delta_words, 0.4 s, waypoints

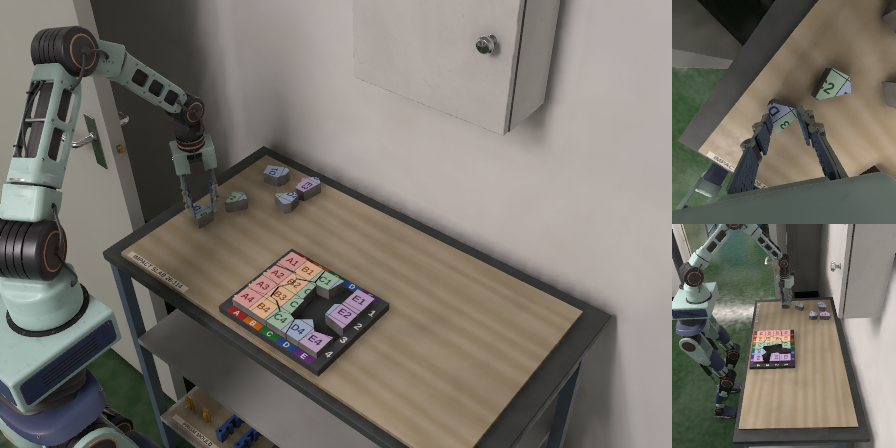R -363 1212 1498, 0 100 0, 95 0 31, 42. Base. Camera 2094, -2 65 76, 100 3 0

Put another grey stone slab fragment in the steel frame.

R right 10 up 40 near 10 cw 6 close 8 B500500500
